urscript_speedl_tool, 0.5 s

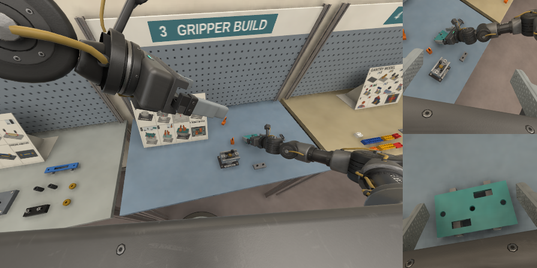R 332 713 503, -14 67 73, 98 0 20, 110. L -1 163 212, 72 59 36, 52 -12 -85, 110. Base. Camera 1612, 0 80 59, 100 0 0

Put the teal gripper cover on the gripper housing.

speedl(in_tool([-0.009, 0.000, 0.007, 0.00, 0.00, 0.00]), a=5) # right
rq_move(94) # right
speedl(in_tool([0.000, 0.000, 0.000, 0.00, 0.00, 0.00]), a=5) # left
rq_move(0) # left
set_base([0.000, 0.000, 0.000])
